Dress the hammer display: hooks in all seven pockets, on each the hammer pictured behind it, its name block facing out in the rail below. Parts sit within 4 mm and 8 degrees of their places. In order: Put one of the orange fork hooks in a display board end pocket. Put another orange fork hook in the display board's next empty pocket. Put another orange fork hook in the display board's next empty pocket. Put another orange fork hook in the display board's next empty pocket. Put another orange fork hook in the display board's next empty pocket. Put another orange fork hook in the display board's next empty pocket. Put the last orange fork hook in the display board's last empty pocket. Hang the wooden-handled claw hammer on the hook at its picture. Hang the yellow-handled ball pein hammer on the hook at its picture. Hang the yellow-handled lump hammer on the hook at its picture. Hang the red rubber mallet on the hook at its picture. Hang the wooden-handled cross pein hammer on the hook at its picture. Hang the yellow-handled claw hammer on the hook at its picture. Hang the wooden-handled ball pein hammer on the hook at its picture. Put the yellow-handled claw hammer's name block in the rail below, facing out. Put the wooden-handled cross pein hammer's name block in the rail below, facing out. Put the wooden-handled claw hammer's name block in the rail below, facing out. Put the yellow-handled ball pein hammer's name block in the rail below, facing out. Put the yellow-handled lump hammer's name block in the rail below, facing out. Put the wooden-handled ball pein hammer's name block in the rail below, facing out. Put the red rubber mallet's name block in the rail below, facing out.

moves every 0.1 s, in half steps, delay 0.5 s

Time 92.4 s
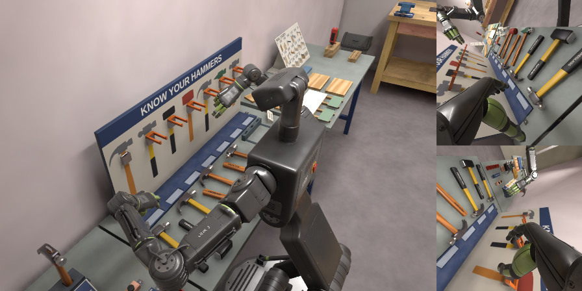C539 R502708572452582530447500416054t516512624i524581626m507581625r490540566l479539560e590718586 L427747454475594523432500427096t515512623i521394624m504394625r487393622l472396602e463699367

R582558559503502501500
R581562557
R578568554501502502500e534532448
R575572553503500501500e543516453
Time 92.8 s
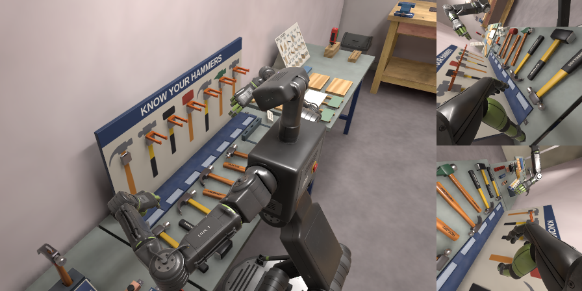C539 R520717584451582530447499415054t516512624i524581626m507581625r490540566l479539560e606726577 L427747454475594523432500427096t515512623i521394624m504394625r487393622l472396602e463699367

R572576553504500503500e536516457
R570578552
R568582548504502503500
R562582546504502503500
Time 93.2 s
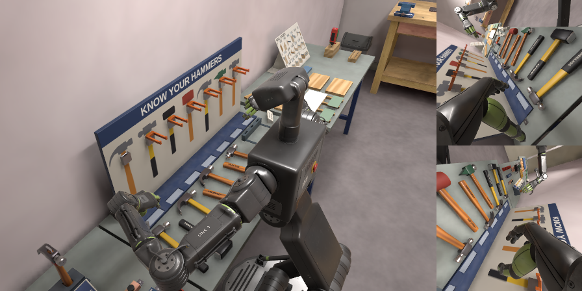C539 R537731596450581531446499416054t516512624i524581626m507581625r490540566l479539560e613736565 L427747454475594523432500427096t515512623i521394624m504394625r487393622l472396602e463699367

R559586544505502504500
R554588539505500504500
R543588532504500503500
R530586523504502503500
